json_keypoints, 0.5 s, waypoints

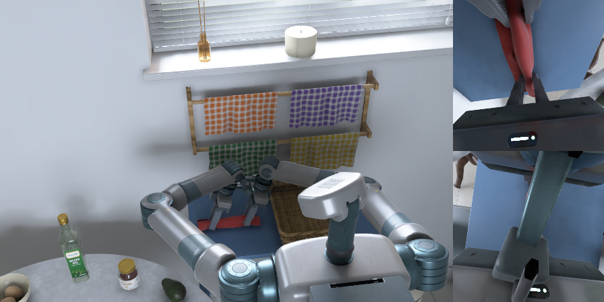R 654 157 19, 0 34 -94, 100 0 0, 22. L 655 290 17, 0 34 -94, -100 0 0, 21. Base. Camera -752 311 1364, 81 -5 -58, -10 -99 -5
{"right": {"points": [653.6, 115.8, 131.8, 632.8, 156.7, 19.0, 674.7, 156.8, 19.1]}, "left": {"points": [655.0, 249.8, 129.6, 634.3, 290.3, 16.7, 675.8, 290.1, 16.6]}, "base": [0.0, 0.0, 0.000]}

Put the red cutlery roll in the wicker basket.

{"right": {"points": [653.9, 116.2, 130.1, 636.7, 156.8, 17.1, 671.4, 156.9, 17.2]}, "left": {"points": [655.1, 249.7, 129.5, 637.9, 290.2, 16.6, 672.4, 290.0, 16.5]}}
